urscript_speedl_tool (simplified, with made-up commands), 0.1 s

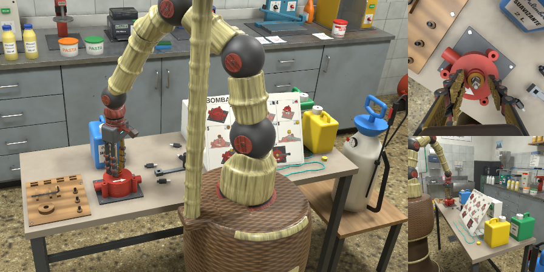R -259 914 1344, 0 100 0, 46 0 89, 44. Base. Camera 1012, 3 50 87, 100 -6 0

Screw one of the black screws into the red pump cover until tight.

speedl(in_tool([0.002, -0.003, -0.038, 0.00, 0.00, 0.00]), a=5)
rq_move(170)
set_base([0.000, 0.000, 0.00])
